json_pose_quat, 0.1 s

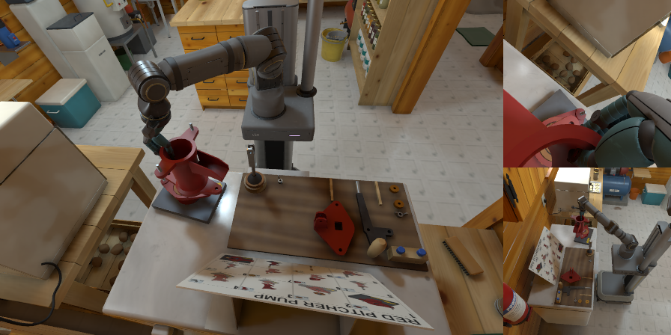R 487 -222 265, 6 35 -93, -15 -92 -36, 0, tips 14 34 103, 20 45 105, 6 46 106. Base. Camera 879 89 722, -61 -15 -78, -13 99 -9
{"arm": {"position": [0.487, -0.222, 0.265], "rotation": [0.182, -0.980, 0.080, -0.014], "gripper": 0.000, "thumb": [0.014, 0.034, 0.103], "index": [0.020, 0.045, 0.105], "middle": [0.006, 0.046, 0.106]}, "base": [0.000, 0.000, 0.000]}

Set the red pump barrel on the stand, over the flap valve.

{"arm": {"position": [0.463, -0.268, 0.270], "rotation": [0.199, -0.975, 0.092, -0.020], "thumb": [0.019, 0.069, 0.079], "index": [0.015, 0.025, 0.095], "middle": [0.003, 0.023, 0.090]}}
